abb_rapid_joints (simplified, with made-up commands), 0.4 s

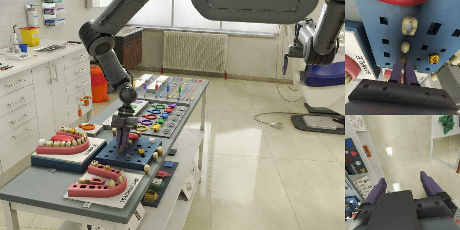R joints 32 -2 -3 69 2 -101 2, 605 -213 305, 0 0 -100, 0 -100 0, 94. L joints -11 47 -21 73 -68 -39 -105, 140 460 56, -37 2 -93, -5 -100 0, 12. Torso joints 786. Base. Camera -1032 -28 690, 91 22 -37, 24 -97 3
T_ROB_R: MoveAbsJ [31.9,-1.7,-3.5,69.3,2.1,-101.3,1.8], v10, fine, tool0;
T_ROB_R: g_MoveTo 94.0;
T_ROB_L: MoveAbsJ [-11.5,46.6,-21.1,72.6,-68.2,-39.3,-105.3], v10, fine, tool0;
T_ROB_L: g_MoveTo 12.1;
Set_torso [786.2];
Set_base [0.0,0.0,0.0];

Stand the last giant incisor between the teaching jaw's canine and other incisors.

T_ROB_R: MoveAbsJ [31.8,-1.7,-3.5,69.3,2.1,-101.2,1.8], v10, fine, tool0;
T_ROB_L: MoveAbsJ [-22.8,52.3,-18.8,88.4,-68.3,-39.9,-99.9], v200, fine, tool0;
T_ROB_L: g_MoveTo 9.2;
